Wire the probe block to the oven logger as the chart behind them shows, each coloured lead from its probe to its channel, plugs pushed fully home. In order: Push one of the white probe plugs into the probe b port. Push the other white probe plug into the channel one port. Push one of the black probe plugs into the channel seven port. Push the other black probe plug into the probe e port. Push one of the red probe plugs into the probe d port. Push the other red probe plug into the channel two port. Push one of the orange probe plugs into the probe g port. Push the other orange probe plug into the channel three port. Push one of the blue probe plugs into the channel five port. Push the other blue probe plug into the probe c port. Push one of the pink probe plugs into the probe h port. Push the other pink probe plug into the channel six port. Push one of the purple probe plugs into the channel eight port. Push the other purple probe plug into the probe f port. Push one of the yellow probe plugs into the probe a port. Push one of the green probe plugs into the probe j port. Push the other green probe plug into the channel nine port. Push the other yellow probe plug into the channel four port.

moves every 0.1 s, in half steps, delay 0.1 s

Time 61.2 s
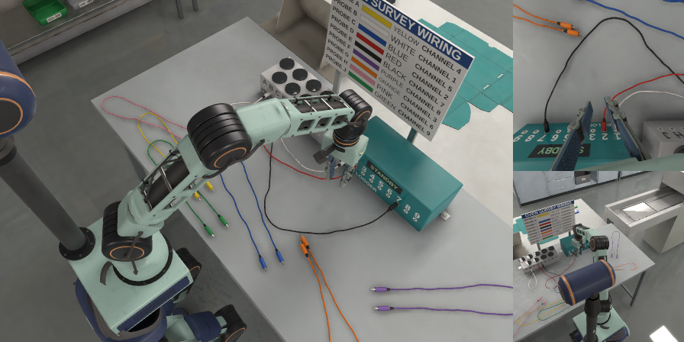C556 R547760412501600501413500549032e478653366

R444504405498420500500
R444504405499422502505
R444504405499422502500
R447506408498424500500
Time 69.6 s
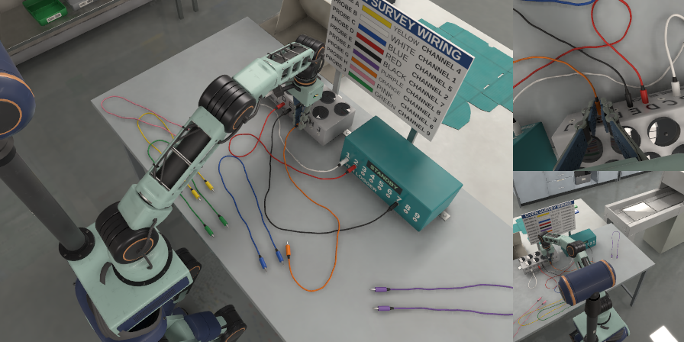C556 R528771474498600498436500577010e483674406

R500502498
hold
hold
hold
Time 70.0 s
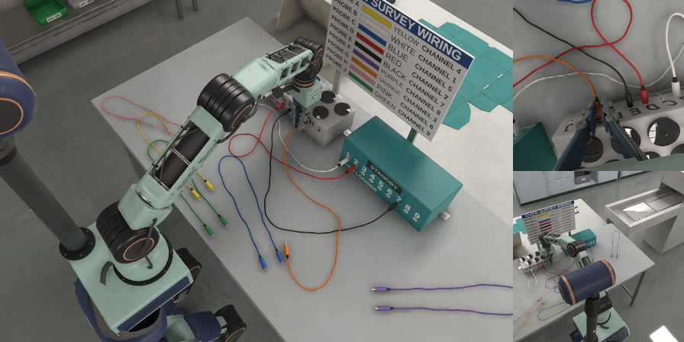C556 R528771474499600500436499577010e482672405

hold
hold
hold
hold
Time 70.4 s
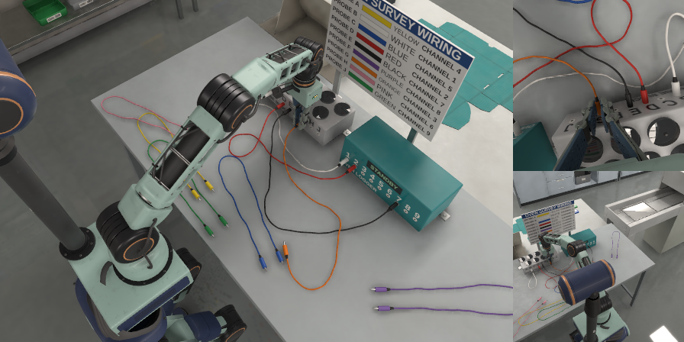C556 R528771474499600500436499577010e482672405

R500500500500500500510
R500500500500500500509
hold
hold
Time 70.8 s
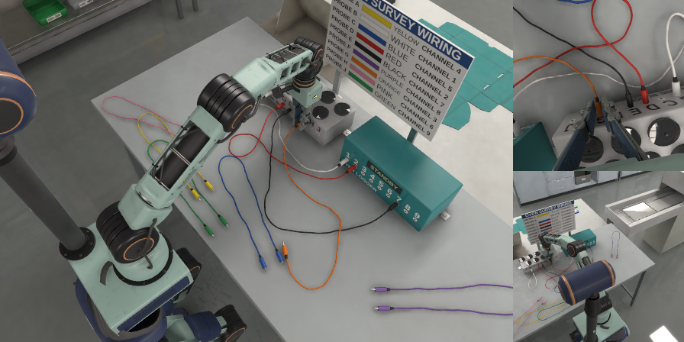C556 R528771474499600500436499577019e482672405

hold
R493482496
R485458487500500498503
R468450463500496498500
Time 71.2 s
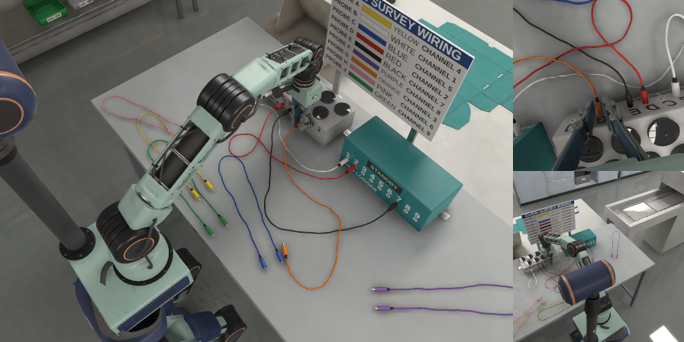C556 R527768473500600500436500577019e480669403

R451460434500490500505
R457476408500480500500
R478490394498468500500e477448421
R491500387499462502500
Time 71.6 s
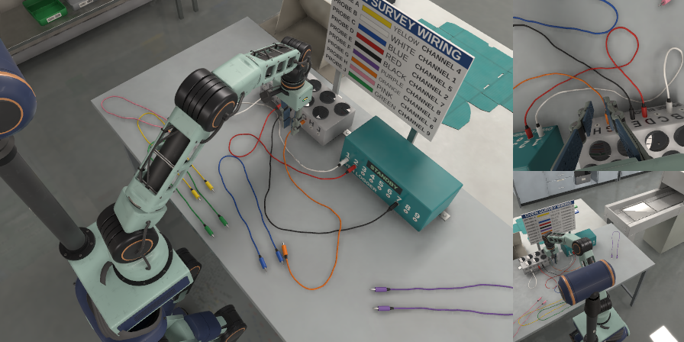C556 R518761457501600501428501569025e472654388

R493502386499460502506
R491500387499460502500
R493500386498460500503
R495502386498460500500
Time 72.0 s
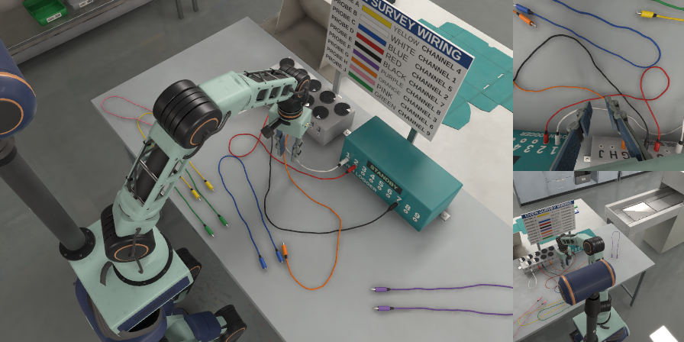C556 R517761432501600501410500544033e465646373

R491500387499462502503
R493500386499462502500
R493500386498460500503
R493502386498460500500
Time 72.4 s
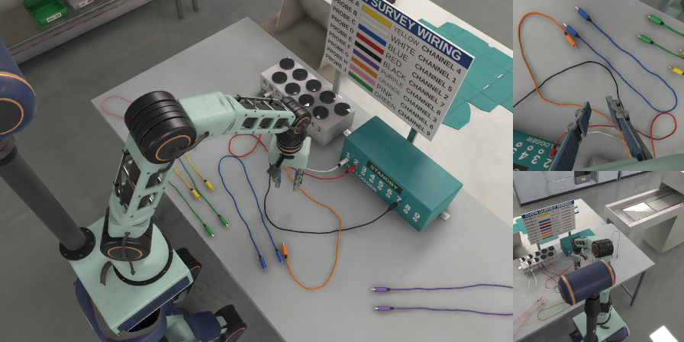C556 R516761406500600501401500516039e455641362

R493502388498460500503
R493500386498460500500
R491500389498460500500
R493512413498470500500
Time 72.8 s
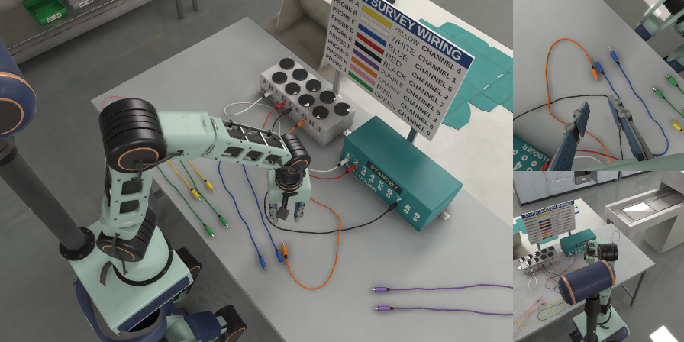C556 R514761382500600501401500486043e447638357

R497526445498480500500
R498524476
R498510492
R500500498498500499500
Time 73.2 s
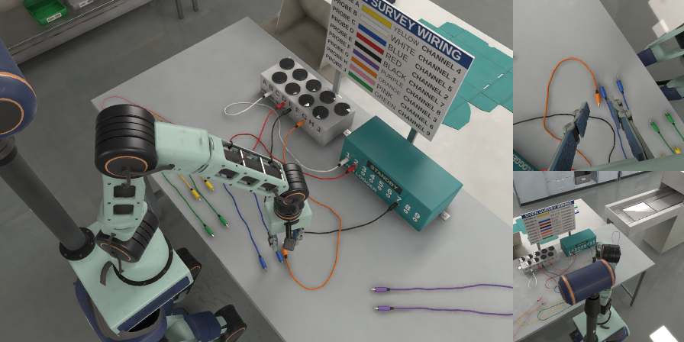C556 R513766371500600501404500473043e448639355

hold
R500500502498500500484
R499510513498504500500
R498524527500510500473
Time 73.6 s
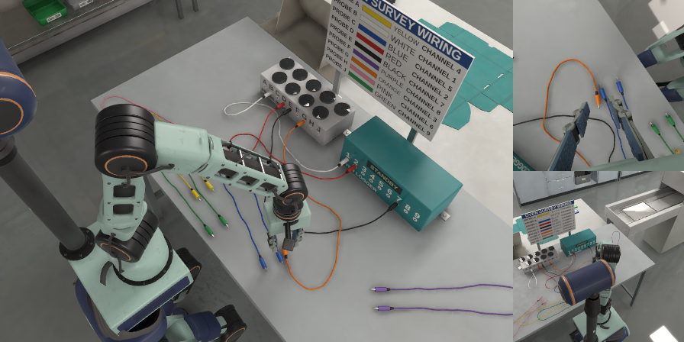C556 R513766371500600500404500473039e449639356

R498536533500512500500
R497542532500512500500
R498540519500508500500
R499536506
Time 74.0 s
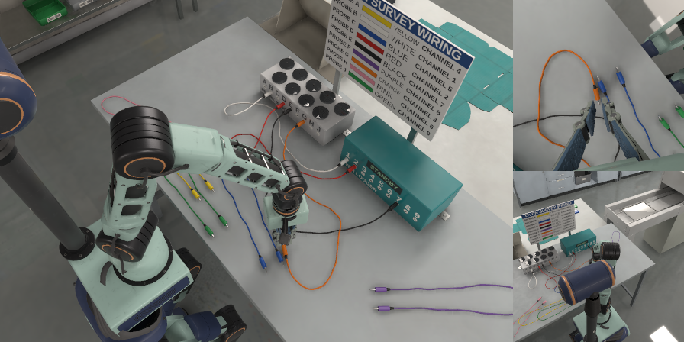C556 R513774378500600499402500482016e456641356

R500528500
R500516500500500500515
R500506500
hold
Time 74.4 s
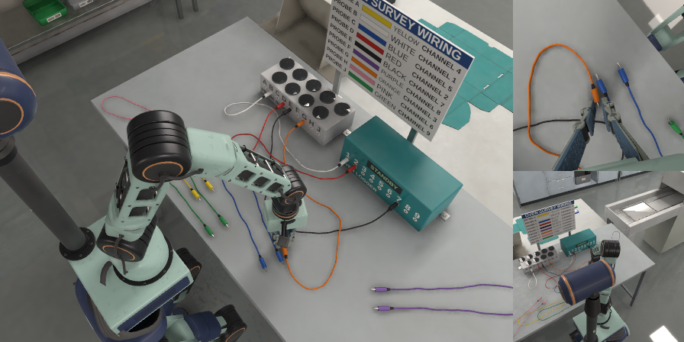C556 R513779378500600499402499482021e460643356

hold
R500500500500500500509
R500500498
R501500496500500500489
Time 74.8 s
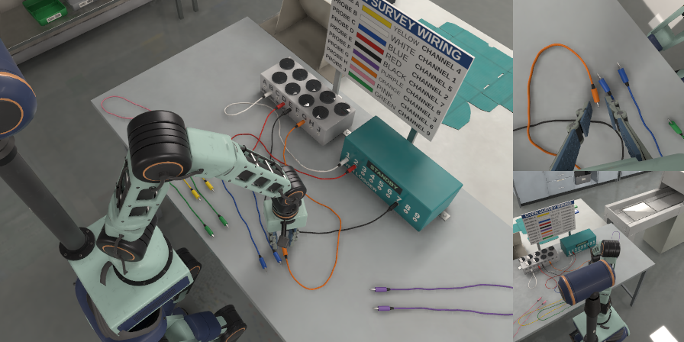C556 R513779378500600499402500482039e460643356

R504500484
R505500472500500500486
R506500466
R506500466
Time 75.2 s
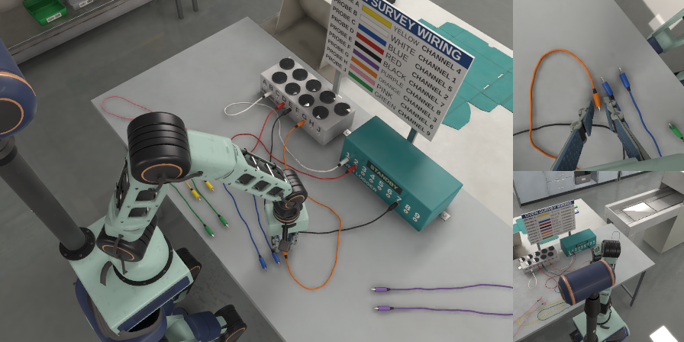C556 R514779374500600499402500482024e459643354

R504500476
R500500490
R500500498
hold
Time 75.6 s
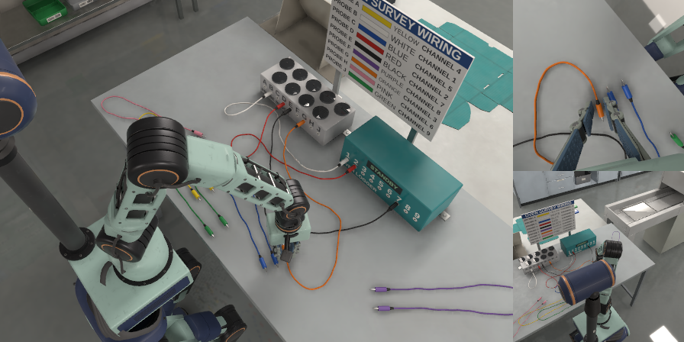C556 R514779370500600500402500482024e459643353

hold
hold
R499502506500500500497
R499504511502500500476
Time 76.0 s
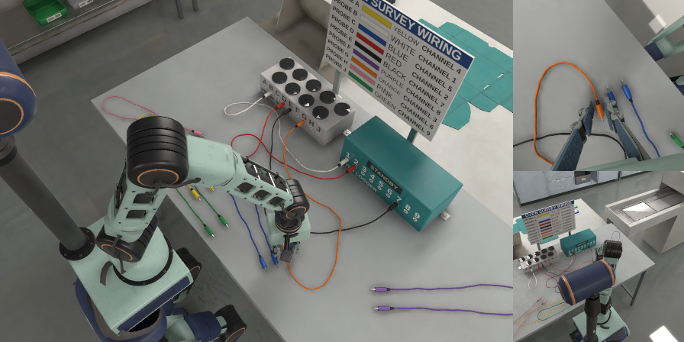C556 R514779370500600499402500482024e459643353

R499504511
hold
hold
hold
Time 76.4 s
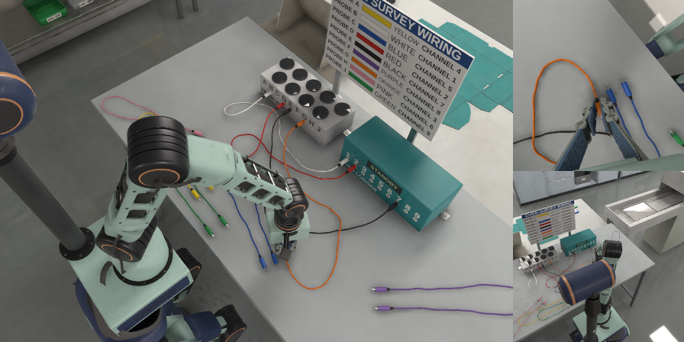C556 R514779371500600500402500482010e459643353

hold
R500474500
R503446505500502500500
R522436523500516500500
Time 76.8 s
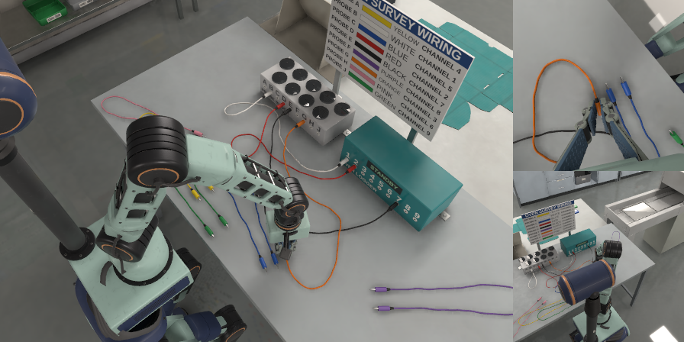C556 R514775371500600500402500483010e455641354

R545446549500532500500
R562468569500544500500
R571490581500552500500
R576500584500556500500e575534521
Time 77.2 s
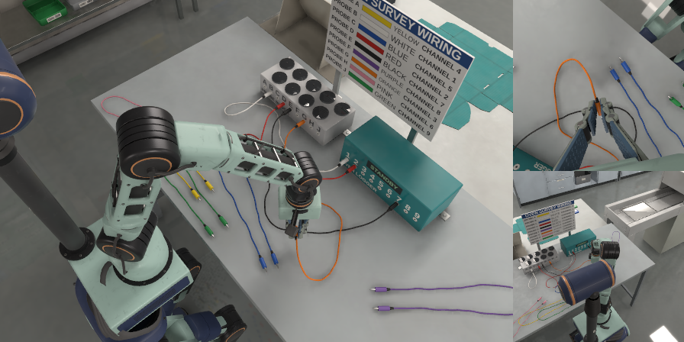C556 R525765383500600500400500509010e462643359

R577500586502556500500
R577498586501556498500
R576498584501554498500
R576500584501554498500
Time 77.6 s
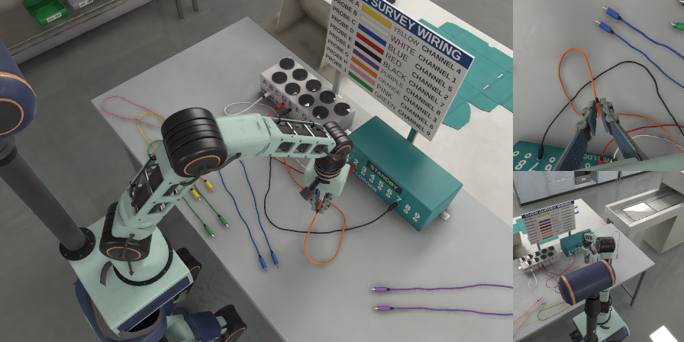C556 R541765403499600499413500550010e477653367

R573504581501552498500
R564516569501538498500
R552526553501522498500
R542522535501510498500
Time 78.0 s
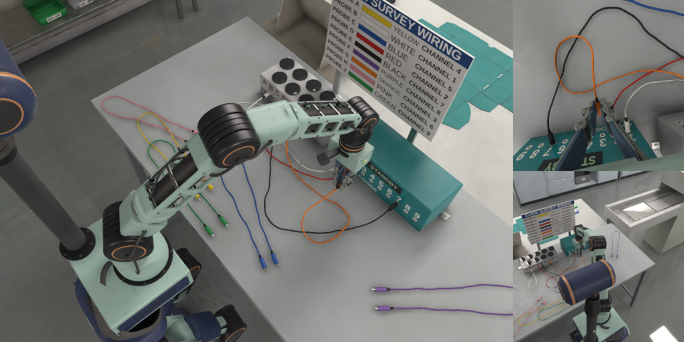C556 R556768419499600499434500575010e489665378

R530510523
R515504511
R505502503
hold
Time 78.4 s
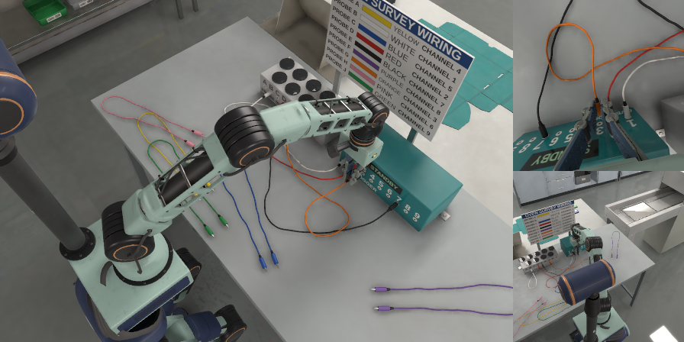C556 R562770423500600500436500577010e492669380

hold
R505502497
R509504496
R509504496
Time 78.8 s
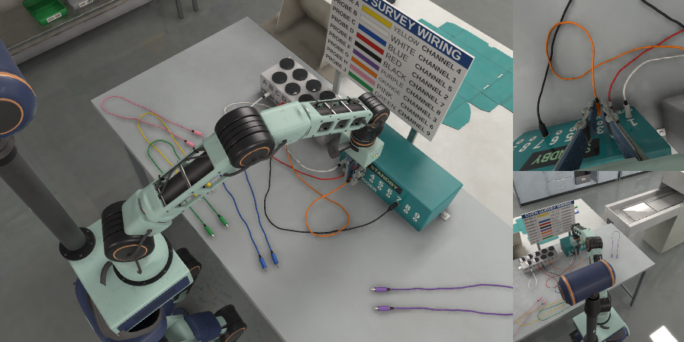C556 R563770423500600500436500577010e492669380

R509504496500502500500
R508502498
R506502501
R505500505
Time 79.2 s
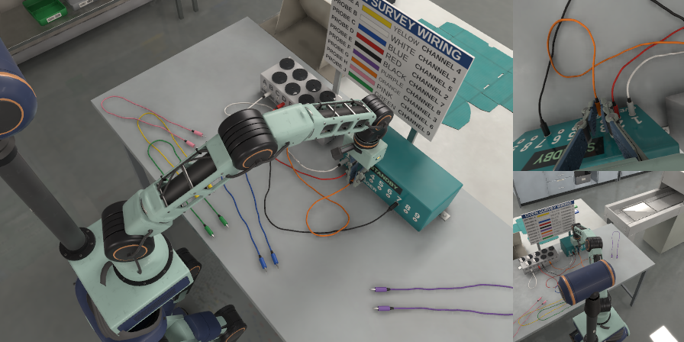C556 R564771423500600500437500578010e493671380

R508500508
R511500510
R513500511
R518500514
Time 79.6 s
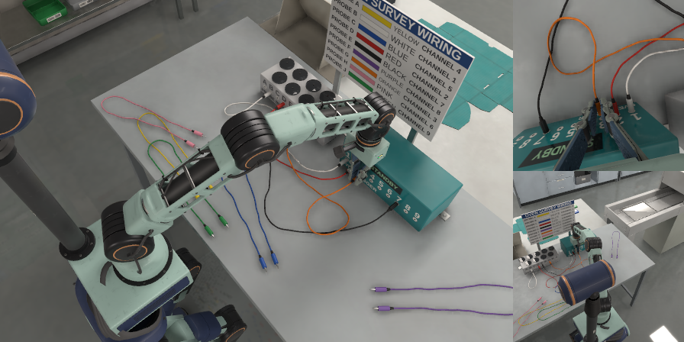C556 R566771424500600500437500578010e495673382

R518502514
R521502518
R523502517
R511502510
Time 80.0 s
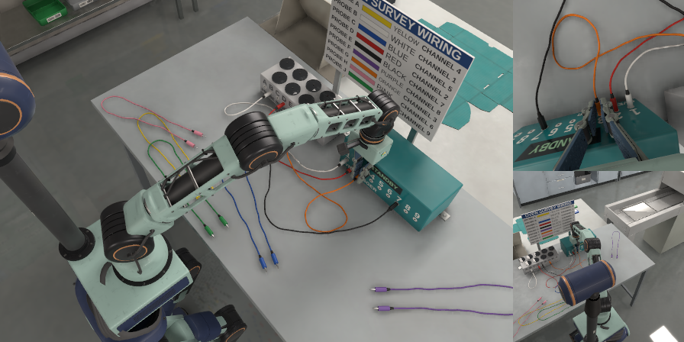C556 R568771425498600499437500578010e497677384

R503502503
R502502501
R502500501
R502500501
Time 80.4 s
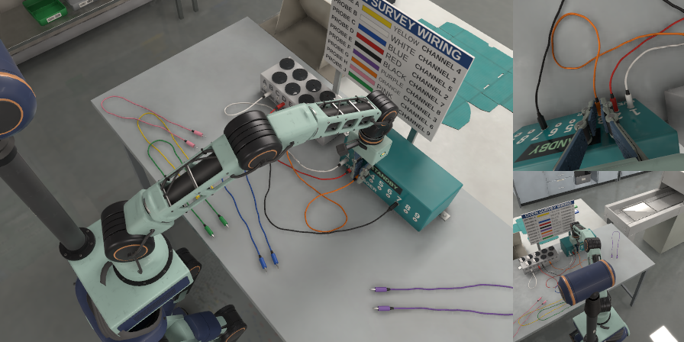C556 R567771425500600500437500578010e496675383

hold
R502500501500500500510
R502500501500500500509
hold
hold
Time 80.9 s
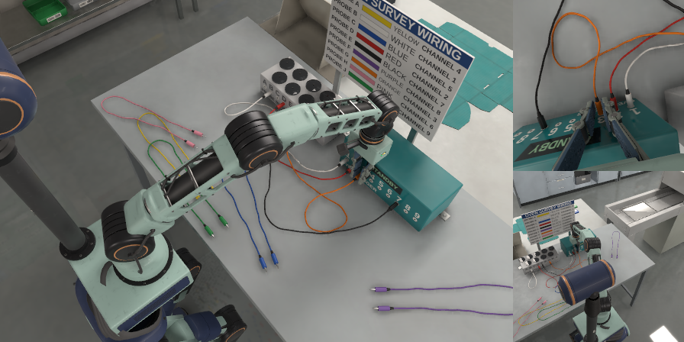C556 R568771425500600500437500578019e496675383

R498496500
R492478494
R482460484
R458456465502506500503
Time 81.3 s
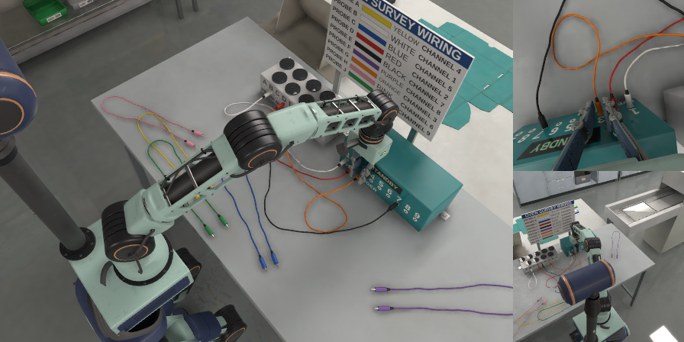C556 R567768424500600500437500578019e493671381

R438464447500516500506
R427476436500540500500
R424490432500562500503
R425498428500572502500
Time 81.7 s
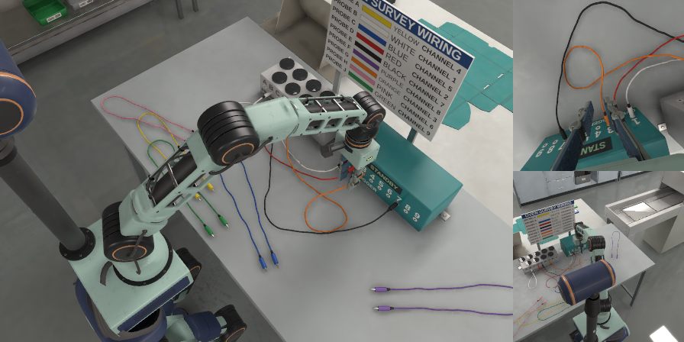C556 R553761413501600501456500590027e478655374

R427500427500574502504
R427502427499576502500
R425502430499578502503
R425502430500578502500
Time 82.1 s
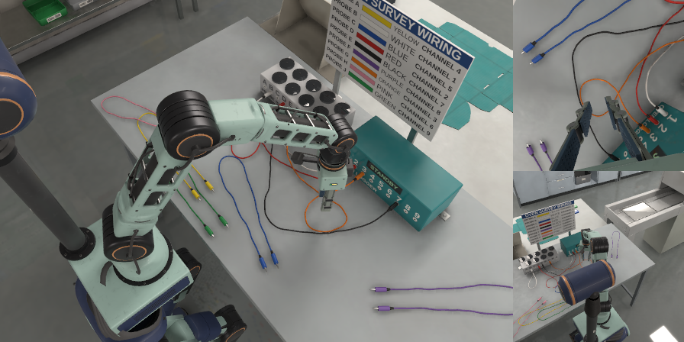C556 R537761396501600500512500599034e463645370

R425500428500576502504
R425500428500576502500
R427502429500576502503
R429502431499574502500
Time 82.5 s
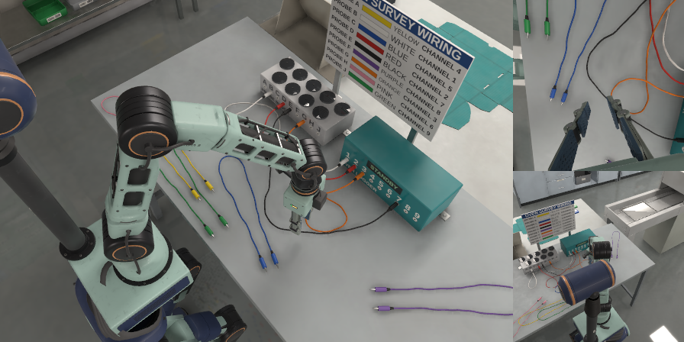C556 R520762380501600501566498575042e448639365

R435504436499570502500
R454516454499550502500
R473528474499528502500
R491520490
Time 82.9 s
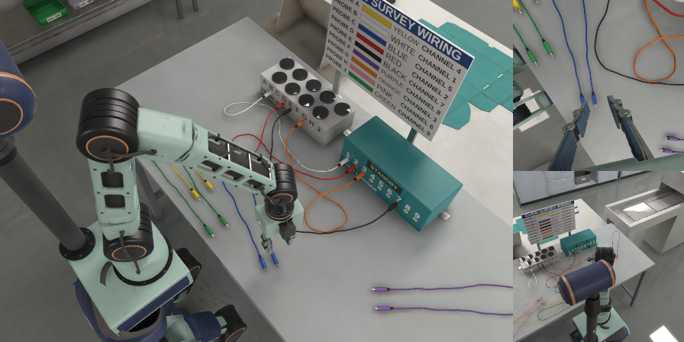C556 R508764368501600500592499539043e441637362

R497506497
R500500500500500500500
hold
R500502500500500500488
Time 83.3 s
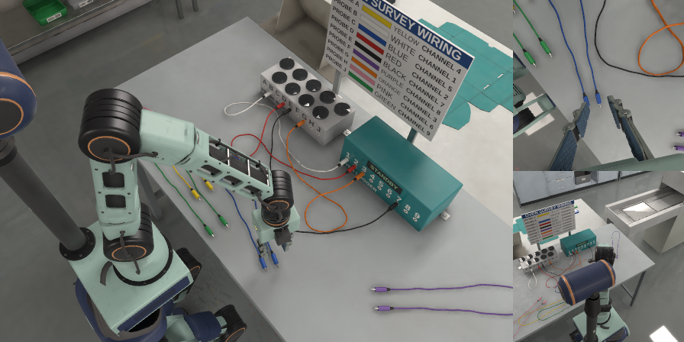C556 R507766368500600500593500537043e442637362

R500516500
R500530500500502500481
R500540500500504500500
R498542500500504500500
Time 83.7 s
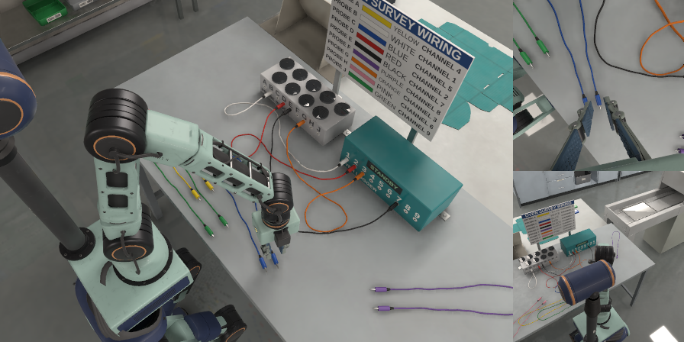C556 R507771368500600500593500536023e446638363

R498538500
R500530500e526506498
R500520500
R500512498
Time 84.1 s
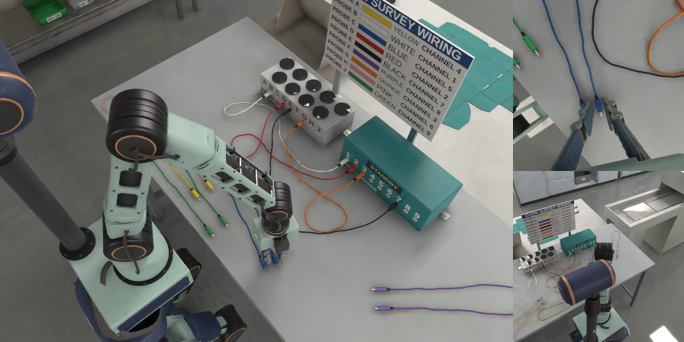C556 R507778367500600500594500535023e452640363

R500506500
R500504500500500500490
R500504500500500500477
hold
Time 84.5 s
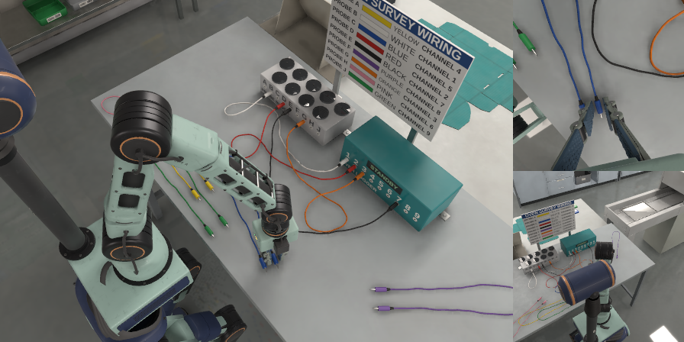C556 R507779367500600500594500535021e453640364

hold
hold
hold
hold
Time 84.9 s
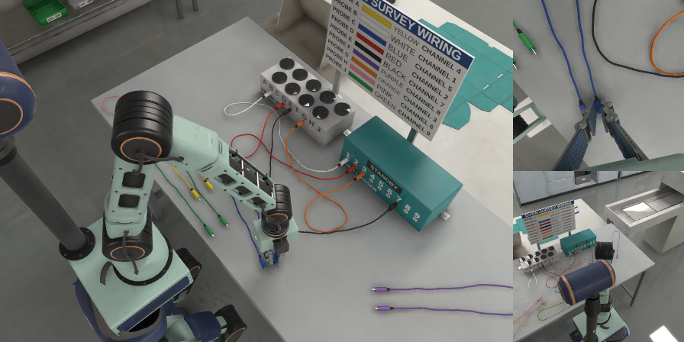C556 R507779367500600500594500535010e453640364

hold
R502476501
R505450503500496500500
R522438515500478500500
R549442531500456500500
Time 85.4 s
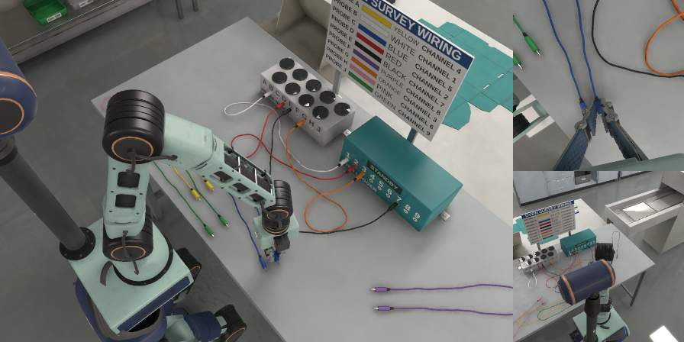C556 R508772368501600500592499538010e447638363

R573466546499436502500
R585490553499422502500
R592500558500414500500
R593500560501414498500
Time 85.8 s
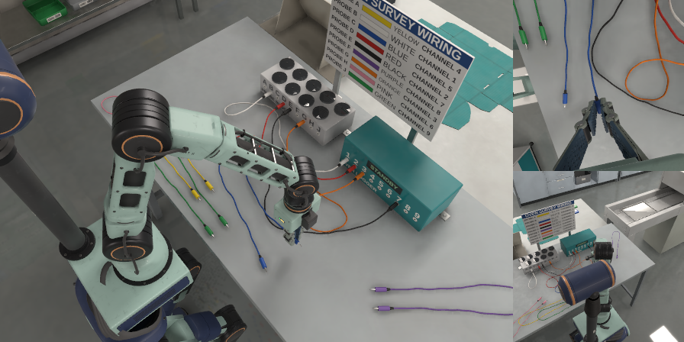C556 R524766379499600499562501579010e459642366

R595498559501414498500
R593500560501414498500
R593500560502414500500
R593500560500416500500
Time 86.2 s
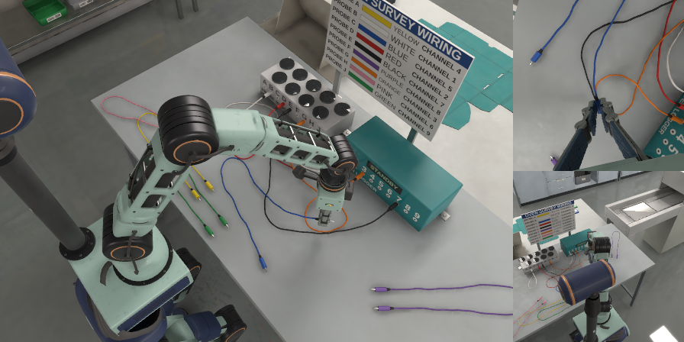C556 R544765392499600500500500600010e476652369

R592500558500416498500e573558505
R586504557501422498500
R571516546501446498500
R557528540501470498500
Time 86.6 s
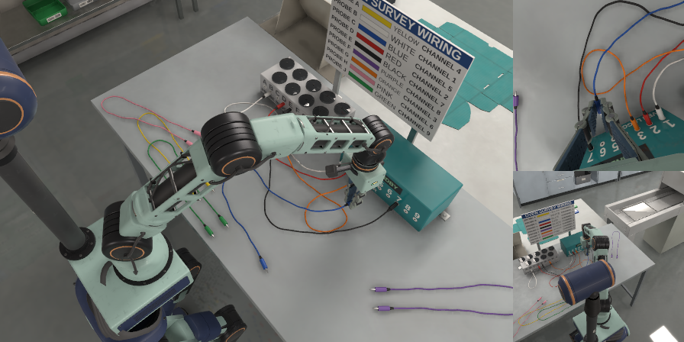C556 R564766404499600500444500583010e491666371

R540522529501488498500
R528510522
R514502513
R503502503
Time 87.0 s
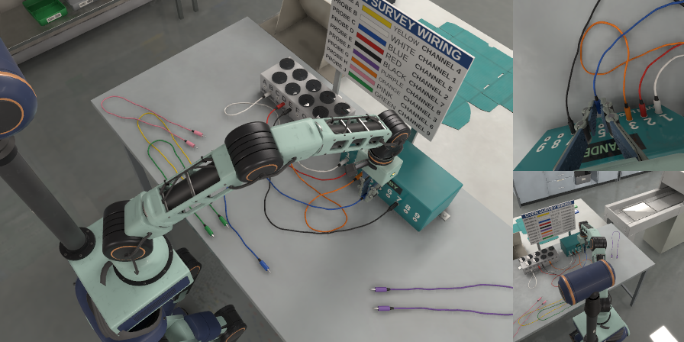C556 R572770410499600500437500577010e497673375

hold
hold
R506502501
R512504499
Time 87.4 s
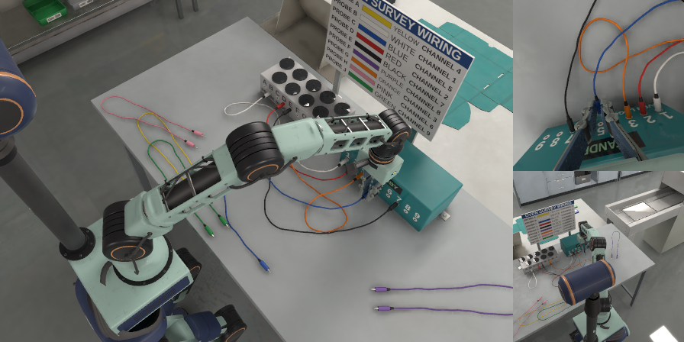C556 R572770411500600500437500578010e497673375

R512504499
R511502501
R511502503
R509502504
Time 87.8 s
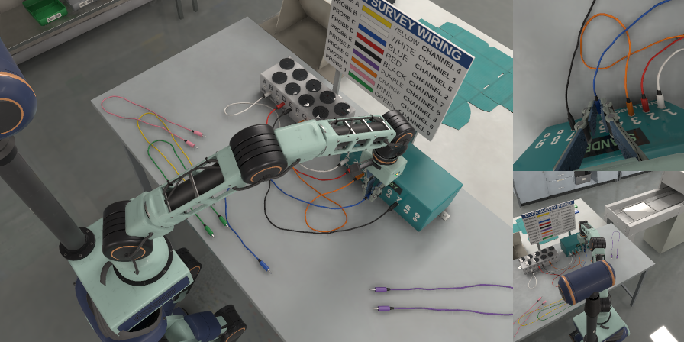C556 R575771411500600500437500578010e499676375

R508500506
R508500508
R511500510
R515502513
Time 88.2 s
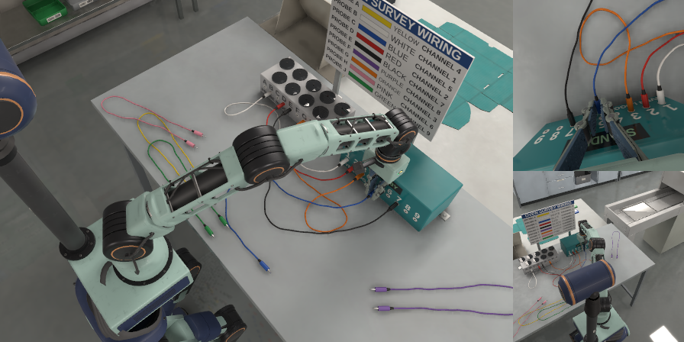C556 R576771412500600500437500578010e500678377

R518502514
R518502514
R521502518
R523502519
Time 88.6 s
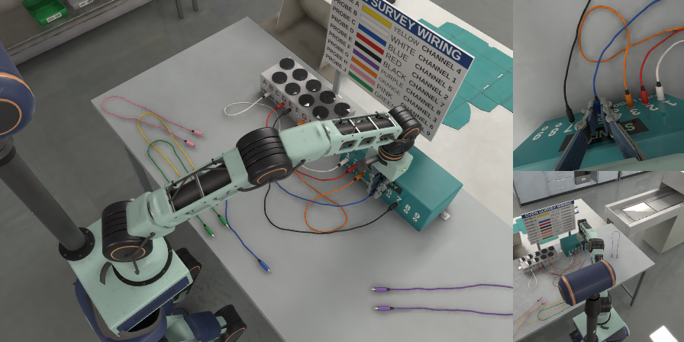C556 R578771413499600499437500578010e502682379

R511502510
R503502503
R502502501
hold
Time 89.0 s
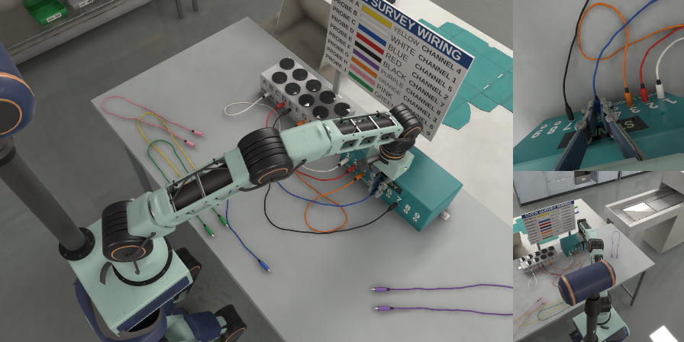C556 R578771414499600499437500578010e501681378

hold
R500500500500500500500
hold
hold
hold
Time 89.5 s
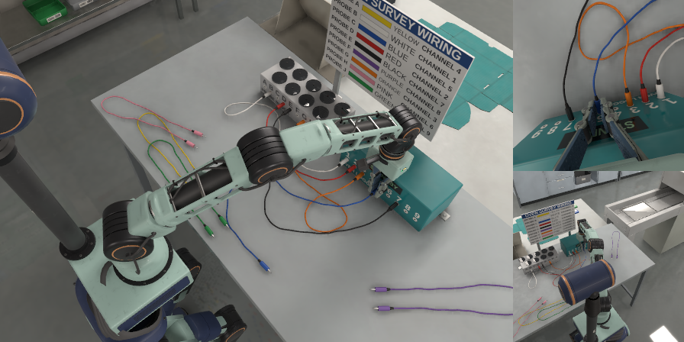C556 R578771414499600500437500578010e501681378

R500500500500500500510
R500500500500500500509
hold
hold
R497492497
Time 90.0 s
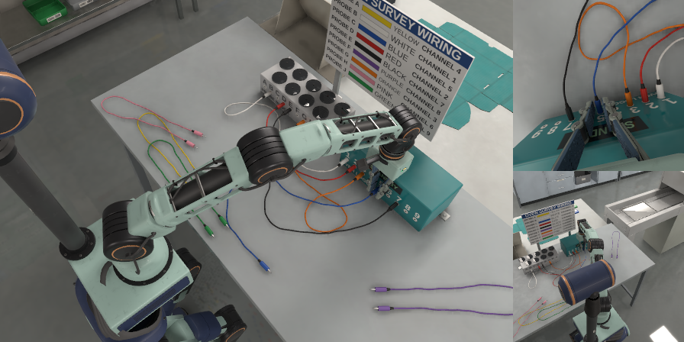C556 R578771414499600499437500578019e501681378

R487470491501500498500
R470454479501502498500
R442454457501512498500
R420470441502528500506
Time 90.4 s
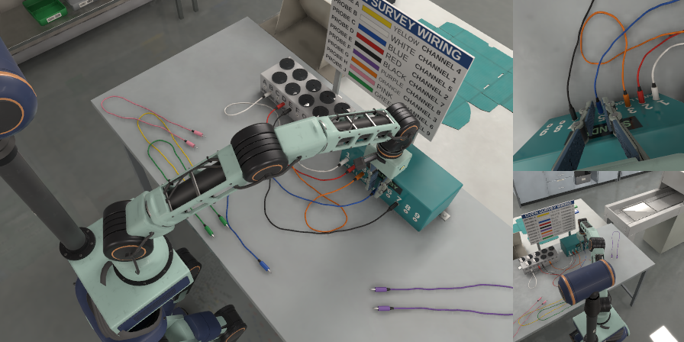C556 R574764410501600500438500579019e493668373

R407484440500550502500
R404496443500568502509
R403502441500574502500
R403502441501574504504
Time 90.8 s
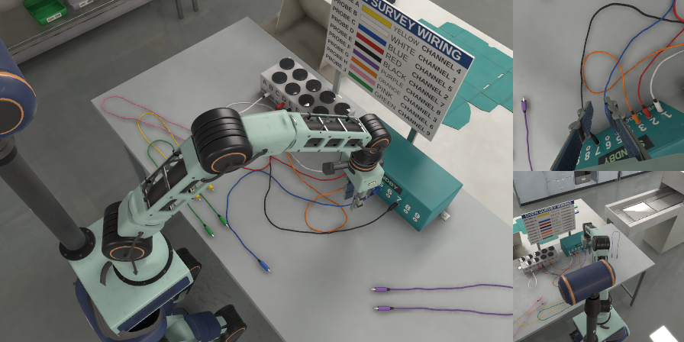C556 R553761397502600501475500597029e476652368

R401502442501576504500
R402502444500574502503
R404502445500574502500
R404502445501574504504
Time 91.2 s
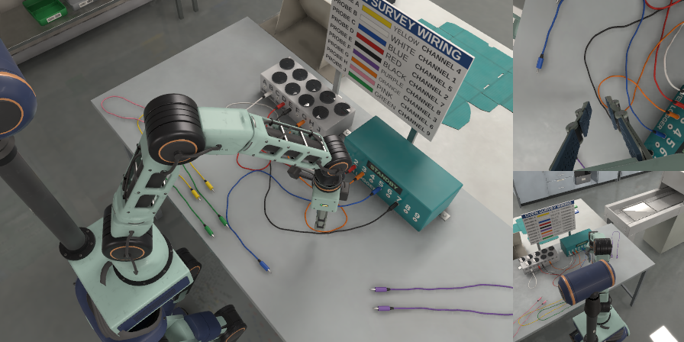C556 R532762384502600501532498595036e457642365

R404502445499572504500
R402502444499574502503
R404502443500574502500
R418508450500564502500
